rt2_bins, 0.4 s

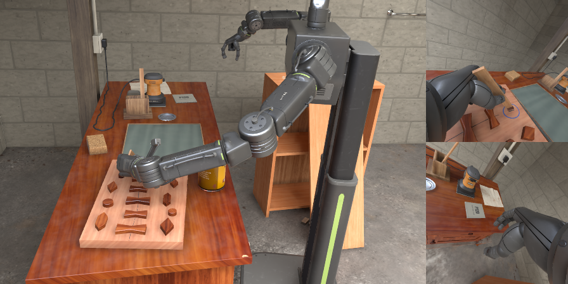R 343 -469 230, 0 0 -100, 90 -44 0, 50, tips 13 8 105, 20 70 105, 6 71 106, -9 34 55, -18 33 50. L 591 340 107, -2 -91 -42, -100 3 -2, 0, tips 12 -30 104, 20 -41 105, 5 -44 105, -9 -36 47, -18 -35 43. Base. Camera 282 1426 720, 6 -90 -44, -100 -9 4

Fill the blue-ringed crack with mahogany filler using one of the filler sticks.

0 128 128 128 128 128 128 97 128 128 128 128 128 128 128 128 128 128 128 128 128 128 128 129 112 127 128 128 128 255 128 128 128 128 128 128 128 128 128 128 128 128 128 128 128 128 128 128
